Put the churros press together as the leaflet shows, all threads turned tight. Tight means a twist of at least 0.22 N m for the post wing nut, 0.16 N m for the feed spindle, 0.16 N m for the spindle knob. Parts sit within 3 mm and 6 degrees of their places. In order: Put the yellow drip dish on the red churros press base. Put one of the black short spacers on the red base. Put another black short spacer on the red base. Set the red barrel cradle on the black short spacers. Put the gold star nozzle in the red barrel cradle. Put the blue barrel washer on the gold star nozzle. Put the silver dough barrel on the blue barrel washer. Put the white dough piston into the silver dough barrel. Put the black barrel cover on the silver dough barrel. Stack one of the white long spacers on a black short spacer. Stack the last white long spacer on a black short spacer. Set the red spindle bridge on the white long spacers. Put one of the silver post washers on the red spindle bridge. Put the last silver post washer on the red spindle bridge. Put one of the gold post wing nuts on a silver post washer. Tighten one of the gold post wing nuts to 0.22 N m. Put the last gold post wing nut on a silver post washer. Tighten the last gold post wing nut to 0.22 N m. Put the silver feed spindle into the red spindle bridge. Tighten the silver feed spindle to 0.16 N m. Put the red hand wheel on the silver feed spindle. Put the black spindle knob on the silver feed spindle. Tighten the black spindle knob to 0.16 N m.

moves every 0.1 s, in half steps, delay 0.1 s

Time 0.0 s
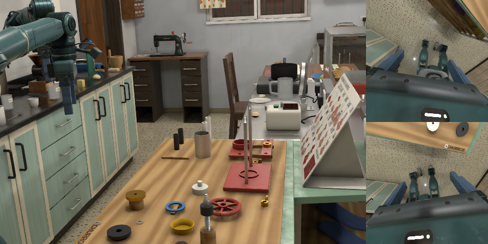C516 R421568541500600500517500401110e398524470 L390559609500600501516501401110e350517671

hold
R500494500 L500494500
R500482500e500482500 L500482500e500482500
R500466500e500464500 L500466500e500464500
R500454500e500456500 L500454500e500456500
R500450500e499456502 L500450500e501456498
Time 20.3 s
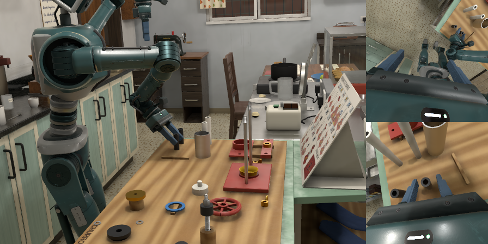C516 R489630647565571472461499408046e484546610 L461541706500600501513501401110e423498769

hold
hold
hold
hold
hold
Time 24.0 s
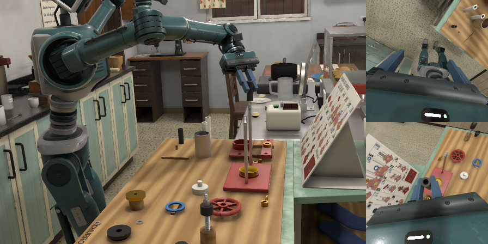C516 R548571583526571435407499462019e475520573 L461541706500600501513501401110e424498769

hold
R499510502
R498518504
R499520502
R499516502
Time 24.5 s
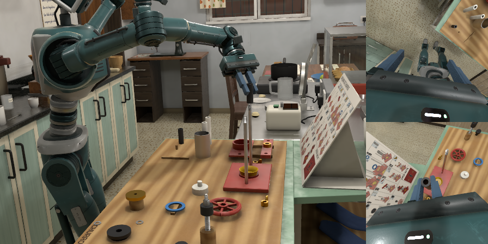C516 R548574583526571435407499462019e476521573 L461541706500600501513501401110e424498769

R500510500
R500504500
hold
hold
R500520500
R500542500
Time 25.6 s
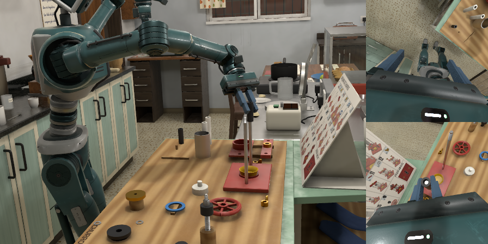C516 R548591583526571435407499463019e478530574 L461541706500600501513501401110e423498769

R500556500
R499558502
R499556502
R500556500
R500556500
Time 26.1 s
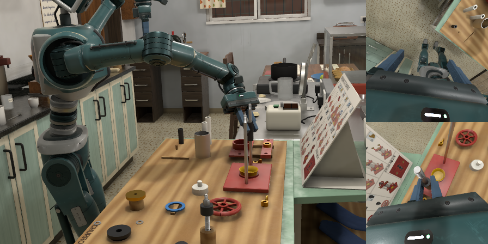C516 R548606583526571435407499463019e480538576 L461541706500600501513501401110e423498769

R500558500
R500556500
R500552500
R500548500e500538504
R499536502
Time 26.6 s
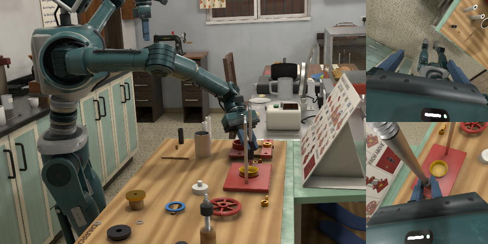C516 R548620583526571434407499463019e481545579 L461541706500600501513501401110e423498769

R500522500
R502510501
R500504500
hold
hold
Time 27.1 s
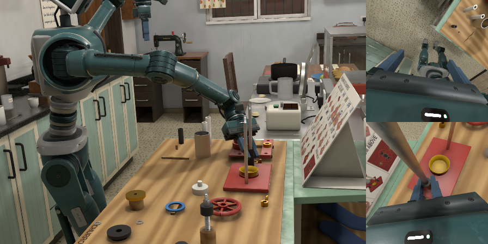C516 R548626583526571434407500463019e482550580 L461541706500600501513501401110e423498769

R500504500500500500517
hold
hold
hold
hold
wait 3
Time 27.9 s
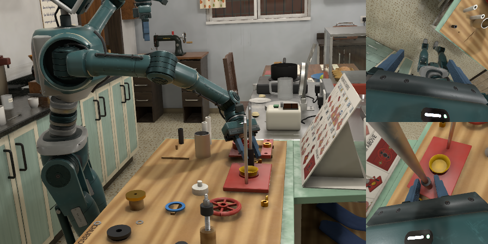C516 R548626583526571435407499463036e482550580 L461541706500600501513501401110e423498769

hold
hold
R493488521
R485476539
R484462545
R483454543500500500510
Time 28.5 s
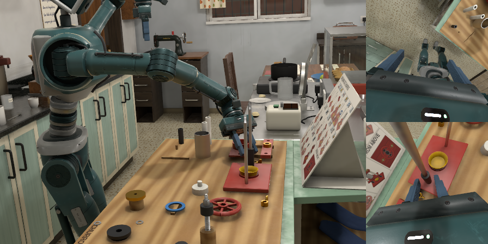C516 R545621590526571435407499462036e482547581 L461541706500600501513501401110e423498769

R473454551
R461458563501500498500
R450466576
R445476583
R445480583
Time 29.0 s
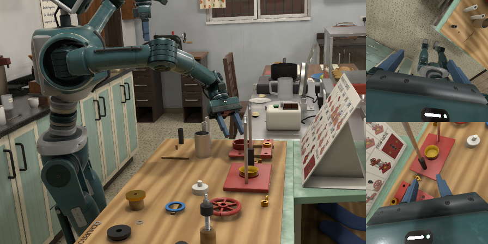C516 R534611608527571435407501462046e483541586 L461541706500600501513501401110e423498769

R444482582
R443482584
R444480587e506482560
R444480587e503470571
R445480585e498464574
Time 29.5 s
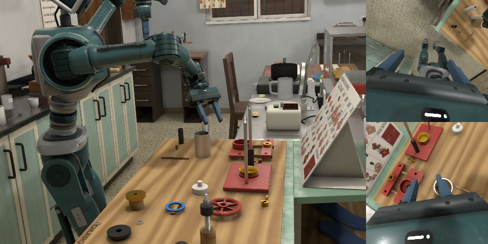C516 R518605631527571435407501462046e484536600 L461541706500600501512501401110e423498769

R445482583e494472576
R445480585e488468580
R445480583e482466580
R445480585e476468583
R444486587
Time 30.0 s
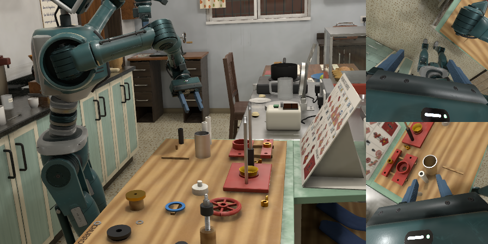C516 R502600653527571435407500462046e480528623 L461541706500600501513501401110e423498769

R445494585
R448516577
R453542567
R468572543
R486588516502500501500e496568523
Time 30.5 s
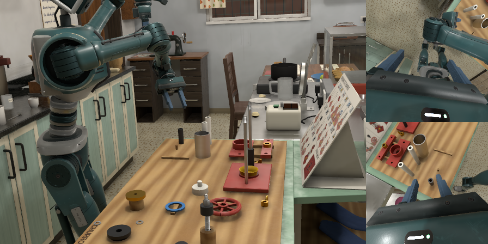C516 R488608672527571434407500462046e474536640 L461541706500600501513501401110e423498769

R496578500
R501556494
R502528495
R500510500
R500502500
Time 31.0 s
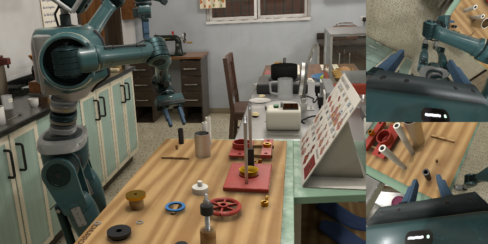C516 R488621671526571435407500463046e474545641 L461541706500600501512501401110e423498769

hold
hold
R506512487
R511526476
R512534468
R511534470
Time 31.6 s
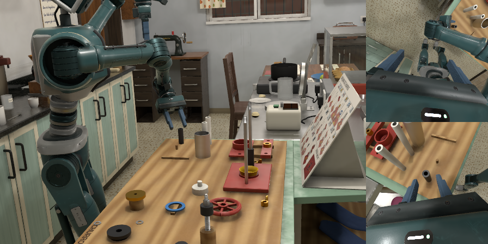C516 R490625668526571435407500462046e475547639 L461541706500600501513501401110e423498769

R509528475
R506518483
R504508491
hold
hold
